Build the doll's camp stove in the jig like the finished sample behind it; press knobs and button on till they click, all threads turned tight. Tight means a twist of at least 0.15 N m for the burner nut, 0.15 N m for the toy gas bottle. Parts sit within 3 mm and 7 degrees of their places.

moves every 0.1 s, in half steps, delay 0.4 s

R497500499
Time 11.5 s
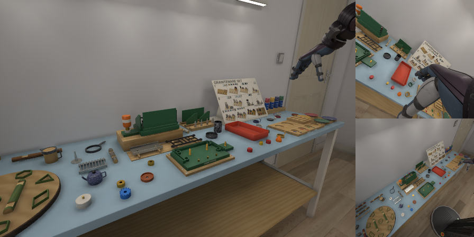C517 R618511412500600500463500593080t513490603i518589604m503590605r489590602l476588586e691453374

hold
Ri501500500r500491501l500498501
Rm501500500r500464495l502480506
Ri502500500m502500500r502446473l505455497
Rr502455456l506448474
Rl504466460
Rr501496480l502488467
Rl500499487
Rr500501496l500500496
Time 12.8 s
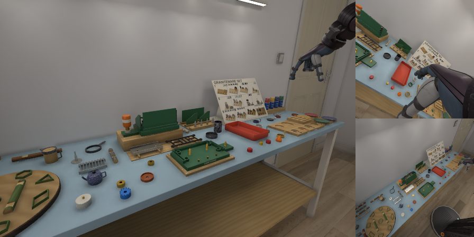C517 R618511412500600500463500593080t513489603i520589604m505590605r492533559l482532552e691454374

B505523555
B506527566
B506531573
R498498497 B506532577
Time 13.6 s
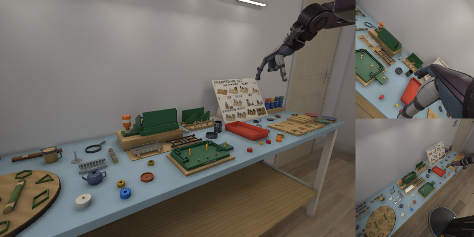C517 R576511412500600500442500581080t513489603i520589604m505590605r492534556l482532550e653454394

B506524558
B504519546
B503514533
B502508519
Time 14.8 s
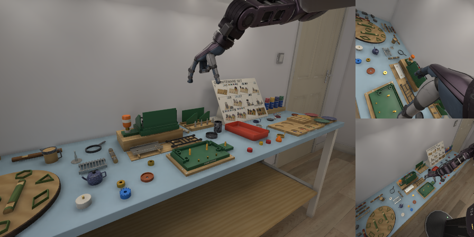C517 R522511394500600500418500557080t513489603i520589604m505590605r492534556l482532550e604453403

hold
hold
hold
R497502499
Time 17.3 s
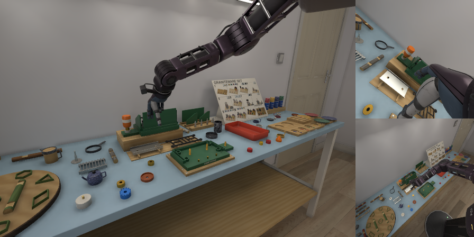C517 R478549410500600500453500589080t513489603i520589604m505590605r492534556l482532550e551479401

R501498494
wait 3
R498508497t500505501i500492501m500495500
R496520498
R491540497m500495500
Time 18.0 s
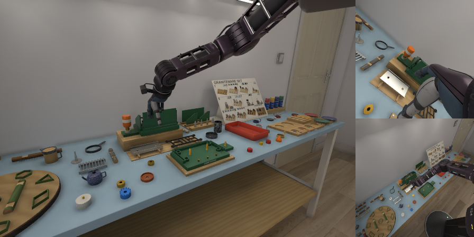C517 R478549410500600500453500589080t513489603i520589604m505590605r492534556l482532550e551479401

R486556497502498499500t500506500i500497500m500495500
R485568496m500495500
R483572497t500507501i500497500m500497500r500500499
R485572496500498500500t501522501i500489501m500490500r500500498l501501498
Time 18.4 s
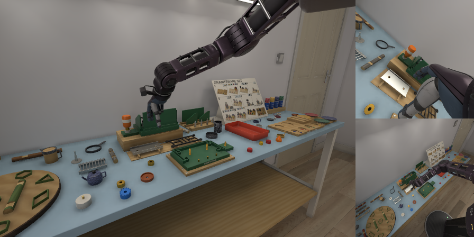C517 R478551410500600500453500588077t513494604i520581605m505585605r492534556l482532550e551479401

R485568496t499500500i500501500m500499500r500500499l501500500
R488552496501498502500t500495499i500503500r500500501e471522469
R492534498r500500501l500500501
R496516498
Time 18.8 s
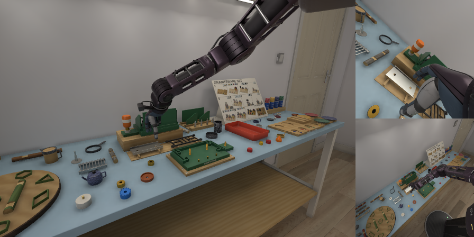C517 R475564410500600500453500588066t513500605i520579605m505581605r492534555l482532550e546486395

hold
hold
hold
hold
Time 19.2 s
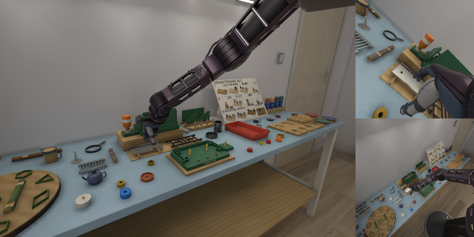C517 R473574409500600500452500588067t513499604i520579606m505579605r492534556l482533550e540491389

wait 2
R499508498
R500518500
R500528500
R500532500
R499530498
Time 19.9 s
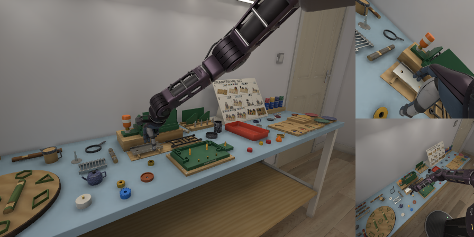C517 R473574409500600500452500588068t513499604i520580606m505580605r492534556l482533550e540491389

R502526499
R504514495
R507506488
R509500482
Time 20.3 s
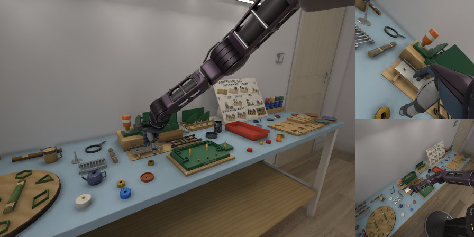C517 R473580410500600500452500588068t513499604i520580606m505580605r492534556l482533550e537494384

R510498479
R511498480
R508498483
R507500488
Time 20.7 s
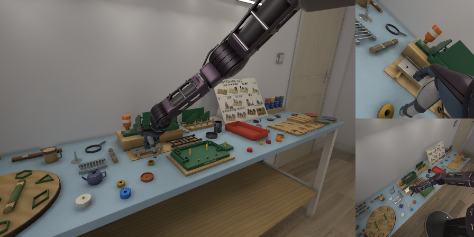C517 R473582409500600500452500587068t513499604i520580606m505580605r492534556l482533550e537495383

hold
hold
hold
R499490498
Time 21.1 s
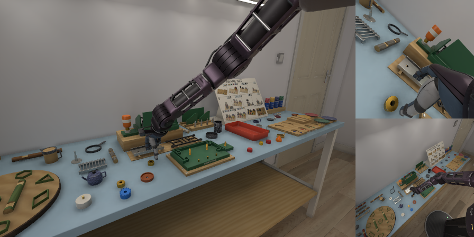C517 R475582405500600500452500587068t513499604i520580606m505580605r492534556l482533550e540496384

R498480501
R493470512
R490466524
R480470542
R475476556
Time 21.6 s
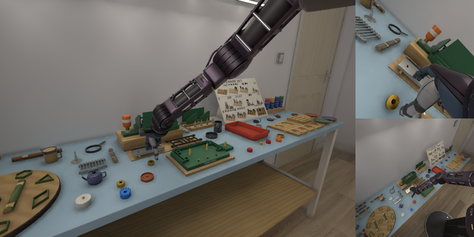C517 R475581405500600500452500587068t513499604i520580606m505580605r492534556l482533550e540496384

R475482556
R482488541
R490492521
hold
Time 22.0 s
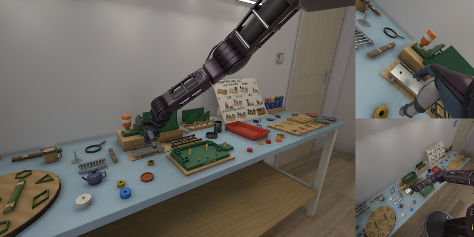C517 R472575413500600500452500588068t513499604i520580606m505580605r492534556l482533550e539492387

R500498500
hold
hold
hold
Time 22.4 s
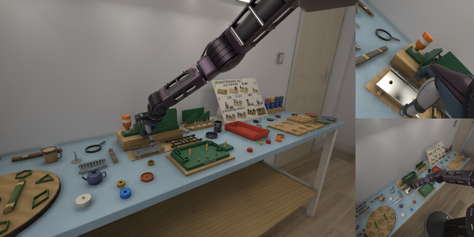C517 R469574418500600500452500587068t513499604i520580606m505580605r492534556l482533550e536491386

hold
R498508497
R495520496
R491534497
R492540498
R496536498
R501524497e445512426
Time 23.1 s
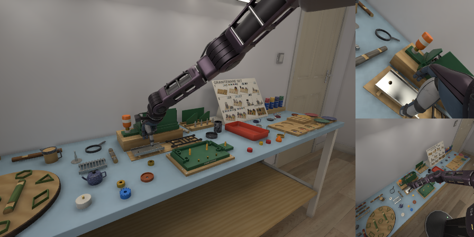C517 R469574419500600500452500588068t513499604i520580606m505580605r492534556l482533550e535491385

Re463506450
hold
R502498499
R502498499502500499500t500506500i500496500m500495500e501500497
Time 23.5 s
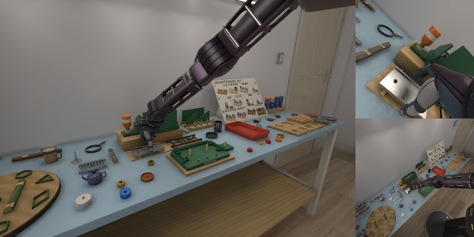C517 R468582418500600500451500587068t513499604i520580606m505579605r492534556l482533550e524495371

Re502500499
Rt500506500m500495500
R501498497t500506500i500496500m500495500
Rt500506500i500496500m500495500
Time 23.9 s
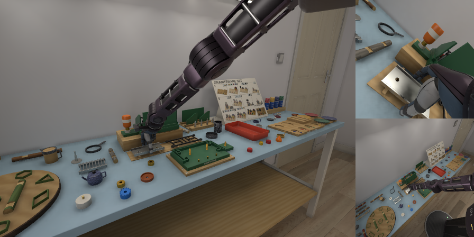C517 R468583418500600500452500587068t513499604i520580606m505579605r492534556l482533550e522496368

Ri500496500m500495500
Rt499500500i500496500m501500500
Rt500501500i500501500
Rt500509500i500498500m500496499r500500499l500500499
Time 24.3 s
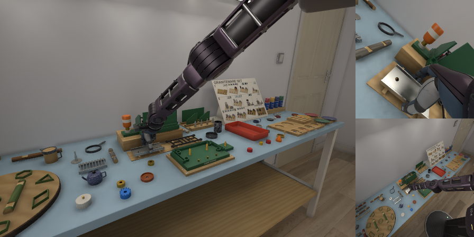C517 R468583418500600500451500587056t513505604i520575606m505574605r492534556l482533550e522496368

Rt501517499i500495500m499492499r500500497l500500498
Rt501520498i499491500m499490499l501500498
Rl501500498
Ri499490499m500489498r500500498l501500498
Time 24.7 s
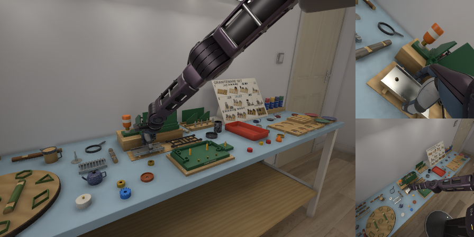C517 R468583418500600500452500587054t513506604i520572606m506573605r492534556l482533550e522496367

Rr500500498
Rr500500498l500500498
hold
Rt501519498i500492500r500500498l500500498
R499496498e505498507
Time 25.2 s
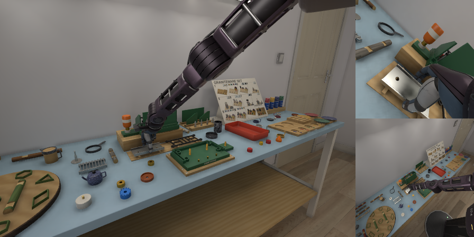C517 R468583418500600500451500587051t513508605i519572605m505572605r492534552l483533547e522496367

R497492499e519494531
R497484499r500501498l500501499e536484560
R500464500
R503446498
R517432496
R532432490r499501499l500501499
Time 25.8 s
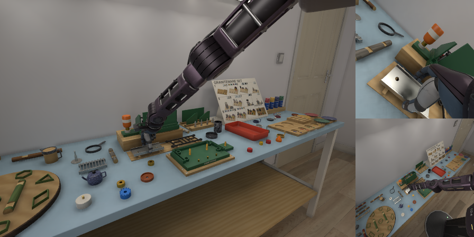C517 R468582418500600500451500587051t513508605i520572605m505572605r492533549l482533545e523495369

R561440483
R586452478
R604464475e604468557
R610468473e604468546
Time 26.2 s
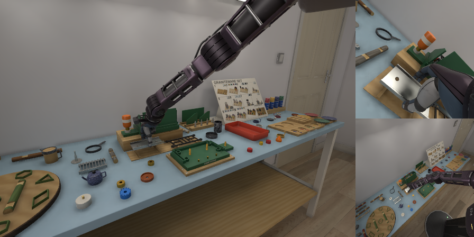C517 R469573419500600501452499588051t513508605i520572605m505572605r492534548l482534544e536487390

R610470473e601468535
R612470472e603468527
R612470472e601466521
R610472473e597466514
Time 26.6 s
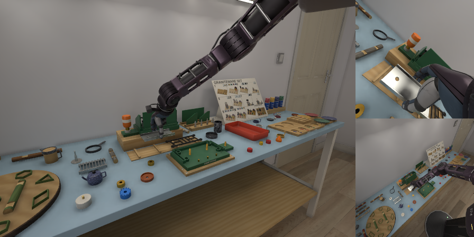C517 R483565416500600501452499588051t513508605i520572605m505572605r491535547l482535543e550482399

R602478476e587470506
R587486479e572472502
R559498484
R530504491
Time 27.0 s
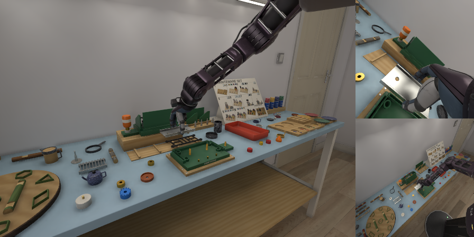C517 R503559412500600501452499587051t513508605i520572605m505572605r491535547l482535543e569476405

R512506497
hold
hold
hold
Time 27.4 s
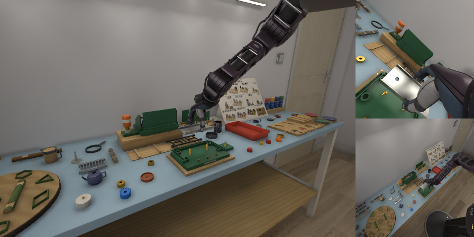C517 R520556408500600501452499587051t513508605i520572605m505572605r491535547l482535543e583471405

hold
hold
R496500498
hold
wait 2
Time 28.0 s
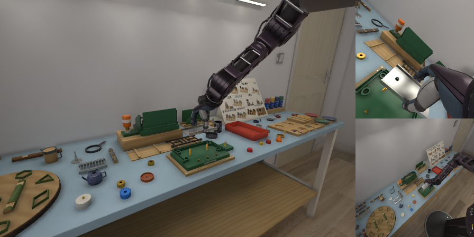C517 R522557408500600501451500587051t513508605i520572605m505572605r491535547l482535543e584471405

R499500498
R499510498e503510501
R499526498e503526501
R499542498e503542501
R499548498e503548501
R499546498e503548501
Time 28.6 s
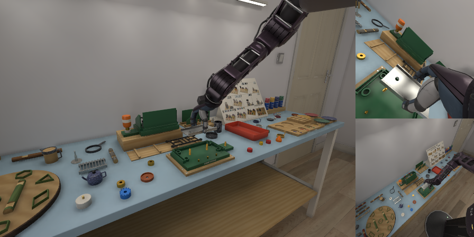C517 R521557408500600501451500587051t513508605i520572605m505572605r491535547l482535543e583472405

R501534497e503536501
hold
hold
hold
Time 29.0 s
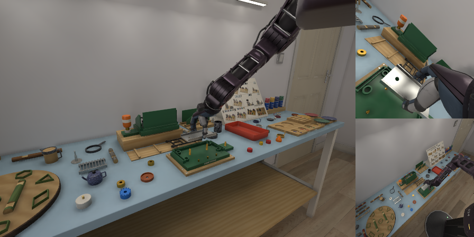C517 R521564408500600501451500587051t513508605i520572605m505572605r491535547l482535543e583478405

R499500498
hold
hold
R499504498
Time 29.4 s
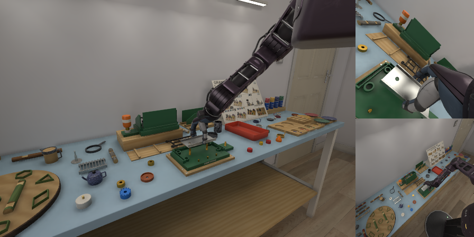C517 R521568408500600501451500587051t513508605i520572605m505572605r491535547l482535543e583483405

R501512497
R501518497
R501520497
R500514500
R499508498
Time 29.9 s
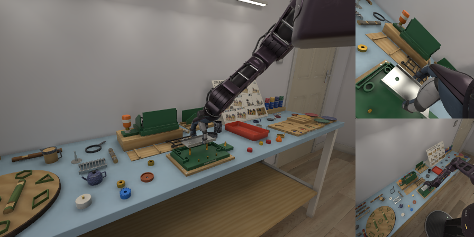C517 R521569408500600501451500587051t513508605i520572605m505572605r491535547l482535543e583483405

hold
hold
hold
hold
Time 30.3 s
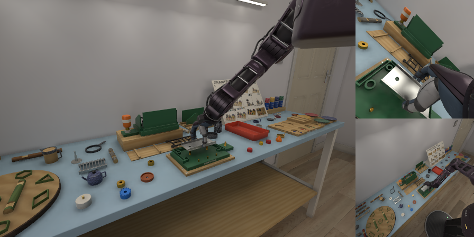C517 R521572408500600501451500587051t513508605i520572605m505572605r491535547l482535543e582485405

hold
R502500499500498500500
hold
R502506499
R501508497
R501510497
R499508498t501519497m499491499r500501500
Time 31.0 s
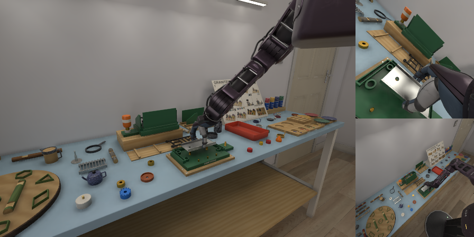C517 R521572408500600500451500587051t513508605i520572605m505572605r491535547l482535543e582485405

R499506498
hold
hold
hold
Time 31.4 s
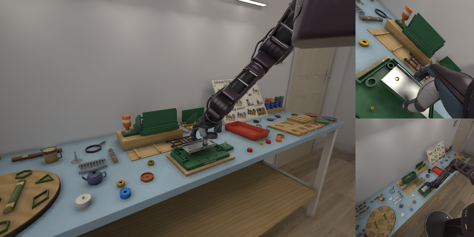C517 R522574408500600500451500587051t513508605i520572605m505572605r491535547l482535543e582486404

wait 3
R499502498
R499508498
R499518498
R501524497
R501522497
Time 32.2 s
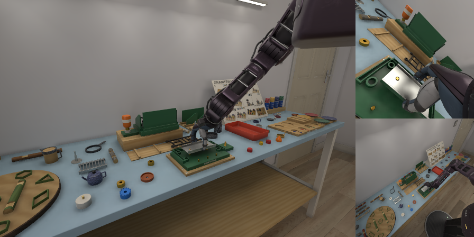C517 R522575408500600500451500587051t513509604i520572605m505572605r491536547l482535543e582486404

R501516497t500514499i500493500m500492499
Rt500505500i500498500m500497500
R499502498t500499500i500501500m500501500
Rt500497500i500503500m500503500
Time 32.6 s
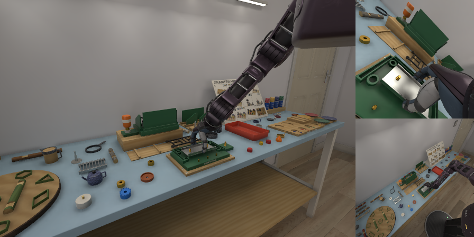C517 R522578408500600500451500587051t513509604i520572605m505572605r491536547l482535543e581488403

Rt500497500i500504500m500504500
hold
Ri500499500m500503500
Ri500498500m500503500
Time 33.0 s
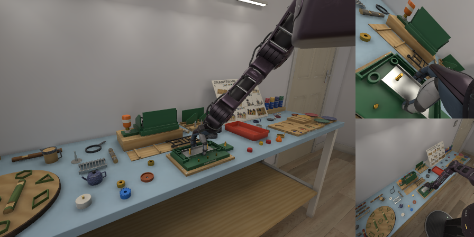C517 R522580408500600500451500587054t513507604i520573605m505573606r491536547l482535543e580489403

hold
Rm500503500
Rm500504500
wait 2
Re521514488
Rm499504500e534528479
Rm500504500e541536472
R500500500500498500500m500504500e537536470
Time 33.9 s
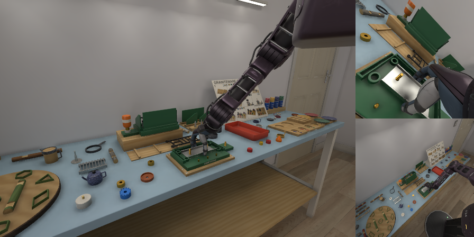C517 R522580408500600501451500587058t513504605i520574606m505575605r491536547l482535543e580489403

Re535536466
Re534538465
Re531540460
Re530542455
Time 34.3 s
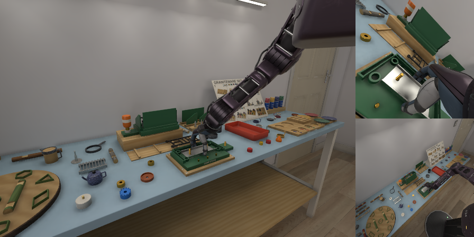C517 R522579408500600500451500587058t513504605i520574606m505577606r491536547l482535543e585494400

Re527546450
R497500499e523548445
Re520550440
Re515552434
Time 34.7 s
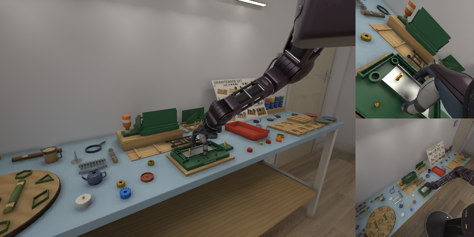C517 R522579408500600500450500587059t513504605i520575605m505577606r491536547l482535543e593502391

Re509554428
Re502554421
Re493554418
Re483552415
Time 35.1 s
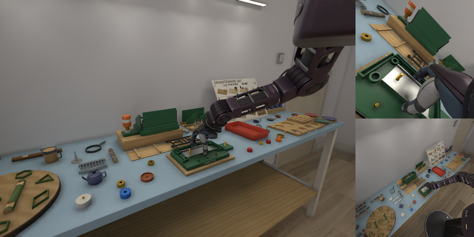C517 R522579408500600500450500587059t513504605i520575605m505577606r491536547l482535543e596509384

Re475550413
Re464546411
Re465536427
hold
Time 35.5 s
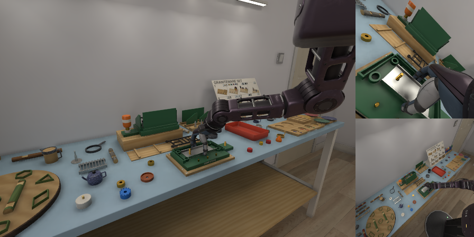C517 R522579408500600500450500587059t513504605i520575605m505577606r491536547l482535543e597519369

hold
Rm500502500
hold
hold
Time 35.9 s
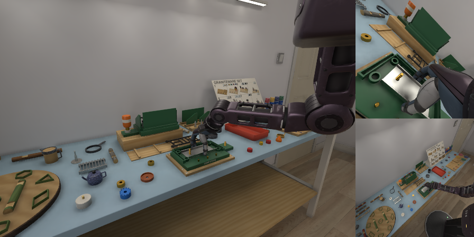C517 R522579408500600500450500587059t513504605i520575605m505577606r491536547l482535543e591528352

R500490500
R502478499500496500500t500506500i500495500m501496500r500498508l501498507
R506466498500486500500t500512500i500489500m501489500
R512464497500472500500t500512500i500489500
R521470495500458500500t500504500i500495500m500488500l500500502
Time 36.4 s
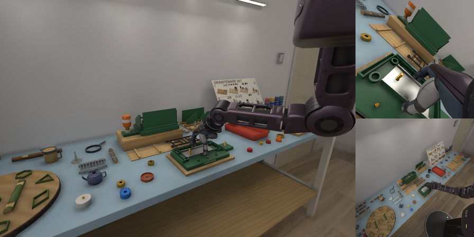C517 R522579408500600500450500587059t513504604i520575605m505577606r491536547l482535543e591528352

R527480494499446498500t500503500i500496500m500494500
R530486494499440498500t500499500i500499500m500499500
R530488494500438500500t500505499i500495499m500499499
R530488494498438501500t500502500i500499500m500498500
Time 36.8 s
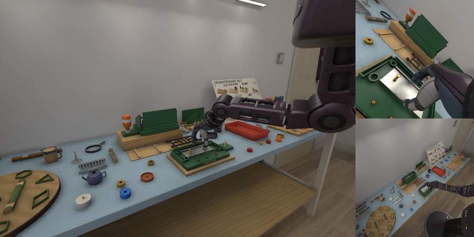C517 R523574408500600501443499582041t513513605i520566606m506569606r491534555l482533550e595526355

R530488494498438501500t500506499i500496499m500495499
R530488494499440498500t500499500i500501500m499500500
R530488494500440500500t500499500m499500500
R530488494500440500500m500501500e498400579
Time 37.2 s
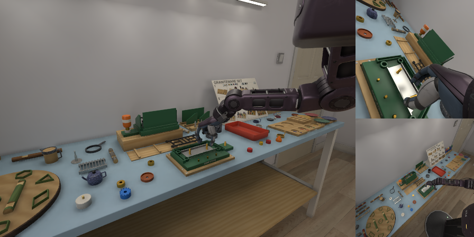C517 R528571407500600501418500557035t513515604i520562605m505564605r491534555l482533550e608515367

R531488496500440500500e490416563
R531488496499440498500e490446538
R530488494499440498500
R527486494498440501500
